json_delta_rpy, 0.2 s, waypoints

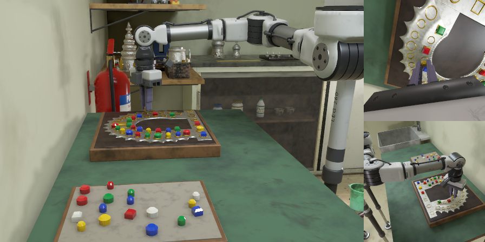R 645 -414 77, -1 -1 -100, -52 86 0, 13. Base. Camera 743 753 364, -17 -94 -28, -98 18 1

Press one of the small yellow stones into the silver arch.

{"arm": {"position": {"x": 0.2, "y": 1.0, "z": -9.0}, "rotation": {"roll": 0.0, "pitch": 0.0, "yaw": 0.1}, "grip": 0.00}, "base": {"forward": -0.1, "left": -0.1, "turn_left": 0.0}}
